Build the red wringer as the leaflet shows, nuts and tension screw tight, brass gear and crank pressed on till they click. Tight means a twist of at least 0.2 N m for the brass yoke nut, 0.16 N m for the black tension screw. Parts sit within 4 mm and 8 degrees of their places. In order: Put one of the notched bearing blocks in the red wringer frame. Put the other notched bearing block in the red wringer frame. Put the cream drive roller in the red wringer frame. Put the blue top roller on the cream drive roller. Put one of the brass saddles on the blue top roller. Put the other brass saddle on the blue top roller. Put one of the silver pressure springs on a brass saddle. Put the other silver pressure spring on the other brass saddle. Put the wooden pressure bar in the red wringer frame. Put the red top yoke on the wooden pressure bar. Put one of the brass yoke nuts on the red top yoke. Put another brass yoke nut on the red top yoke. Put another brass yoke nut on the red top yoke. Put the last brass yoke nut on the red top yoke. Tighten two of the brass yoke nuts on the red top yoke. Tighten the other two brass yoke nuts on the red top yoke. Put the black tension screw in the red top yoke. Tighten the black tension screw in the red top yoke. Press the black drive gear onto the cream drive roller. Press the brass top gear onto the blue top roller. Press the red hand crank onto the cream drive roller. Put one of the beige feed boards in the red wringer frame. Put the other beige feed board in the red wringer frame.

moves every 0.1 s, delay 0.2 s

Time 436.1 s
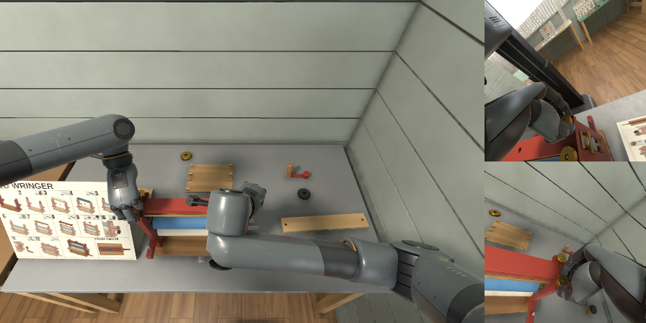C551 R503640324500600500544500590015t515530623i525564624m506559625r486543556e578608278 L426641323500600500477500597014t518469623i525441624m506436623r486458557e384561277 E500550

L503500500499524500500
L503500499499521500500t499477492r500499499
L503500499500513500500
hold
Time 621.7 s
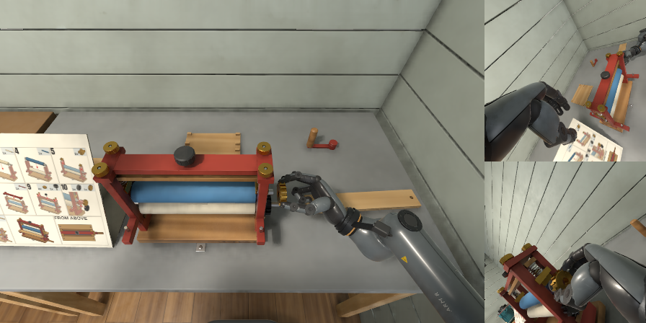C550 R525612321400498497497482598034t516521623i526571625m506572625r486543556e602604216 L413540312500600500443500418037t517480624i526426625m506426625r487460567e386521211 E500550

hold
hold
R500499499
R500499499
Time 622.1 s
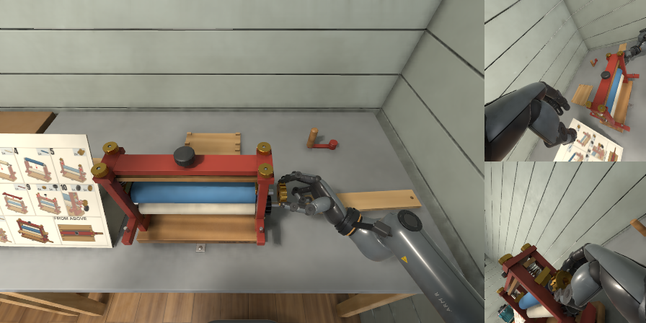C551 R525612320400498497497482598034t516521623i526571625m506572625r486543556e602604216 L413541312500600500443500418037t517480624i526426625m506426625r487460567e386521210 E500550

R500499499500500501500
hold
hold
hold
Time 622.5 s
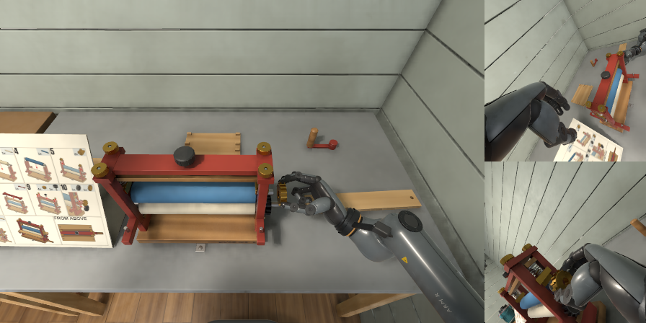C551 R525612320400497497497482598034t516521623i526571625m506572625r486543556e602604215 L413541312500600500443500418037t517480624i526426625m506426625r487460567e386521210 E500550

hold
hold
hold
R500500499
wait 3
R496497501500501499500
R493495501500502498500
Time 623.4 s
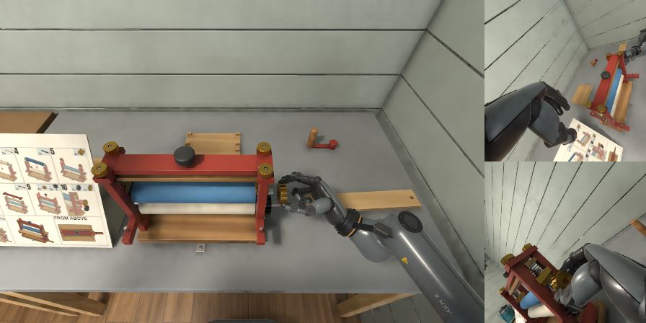C551 R525612320400497497497482598034t516521623i526571625m506572625r486543556e602604215 L413541312500600500443500418037t517480624i526426625m506426625r487460567e386521210 E500550

R493496500500502498500
R494498500500502499500
R495499500
R496499500
